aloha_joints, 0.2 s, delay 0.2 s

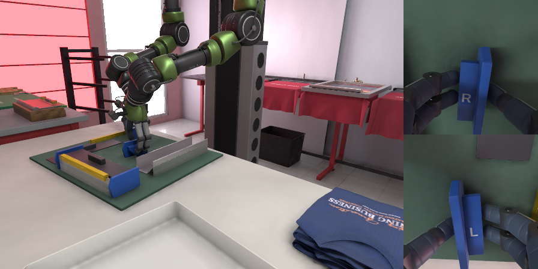R joints -3 -14 89 40 -82 76, 336 -136 38, 1 0 -100, 15 -99 0, 23, tips 0 -21 145, 12 19 147, -12 19 147. L joints -23 7 67 42 -70 89, 441 -5 38, 0 0 -100, -18 -98 0, 23, tips 0 21 145, 12 -19 147, -12 -19 147. Torso joints 817. Base. Camera 956 651 341, -75 -58 -31, -61 79 1
[-0.396, 0.124, 1.170, 0.733, -1.218, 1.549, 0.18, 0.000, 0.021, 0.145, 0.012, -0.019, 0.147, -0.012, -0.019, 0.147, -0.058, -0.251, 1.562, 0.701, -1.428, 1.325, 0.18, 0.000, -0.021, 0.145, 0.012, 0.019, 0.147, -0.012, 0.019, 0.147, 0.817, 0.000, 0.000, 0.000]

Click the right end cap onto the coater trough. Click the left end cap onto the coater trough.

[-0.396, 0.117, 1.197, 0.728, -1.232, 1.563, 0.02, 0.000, -0.010, 0.129, 0.012, 0.006, 0.136, -0.012, 0.006, 0.136, -0.058, -0.255, 1.577, 0.700, -1.436, 1.332, 0.02, 0.000, 0.010, 0.129, 0.012, -0.006, 0.135, -0.012, -0.006, 0.135, 0.817, 0.000, 0.000, 0.000]
